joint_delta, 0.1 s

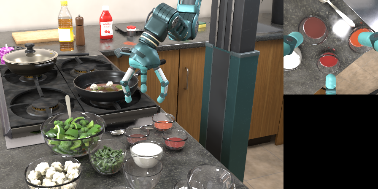R joints -42 30 85 -24 -82 -144, 488 305 142, 0 0 -100, -100 -4 0, 91, tips 0 -54 152, 46 27 152, -46 27 152. Torso joints 845. Base. Camera 1029 1269 582, -45 -81 -37, -88 48 1

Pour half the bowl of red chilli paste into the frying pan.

done
